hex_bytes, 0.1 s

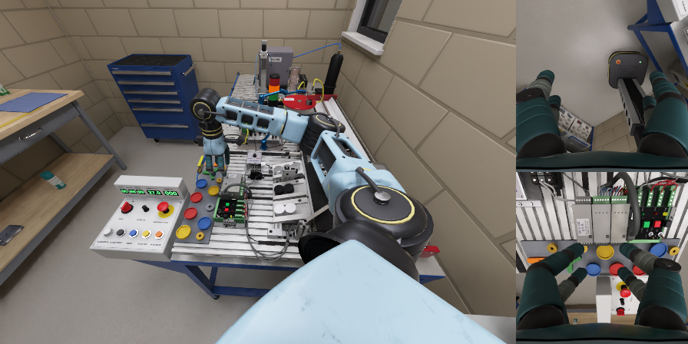R -130 420 431, 1 100 -1, -5 -1 -100, 42, tips 18 -29 131, 19 29 131, -19 29 131, -19 -29 131. L -443 267 -69, 0 100 0, 70 0 72, 112, tips 19 66 131, 19 -66 131, -19 -66 131, -19 66 131. Base. Head -46 46. Camera 571, 0 72 70, 100 0 0

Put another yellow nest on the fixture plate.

7808168E18008008009F6800800800800800800800800800800800800800800800800800800000800800800800800800800800800800800800800800800800800
